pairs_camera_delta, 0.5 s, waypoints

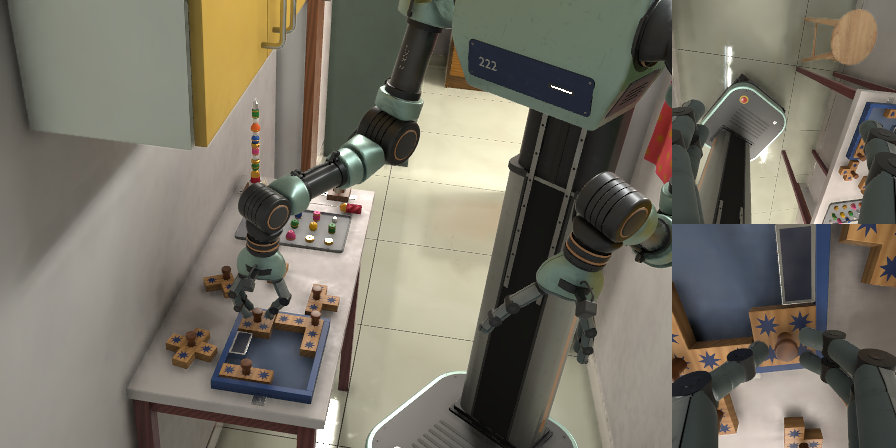R -147 163 1408, -10 82 57, -98 -19 10, 26, tips 0 -22 145, 12 21 146, -12 21 147. L 292 165 1077, -28 80 53, -96 -26 -11, 126, tips 0 75 145, 12 -74 147, -12 -74 147. Base. Camera 961, 6 -84 -54

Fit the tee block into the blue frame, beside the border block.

R: position x=+4 y=-24 z=-12 rotation rx=+0.2 ry=-2.5 rz=-1.6 grip=+1 thumb thumb_x=+0 thumb_y=+0 thumb_z=+0 index index_x=+0 index_y=+0 index_z=+0 middle middle_x=+0 middle_y=+0 middle_z=+0 | L: position x=+0 y=+0 z=+0 | base forward=+0 left=+0 turn_left=+0.0
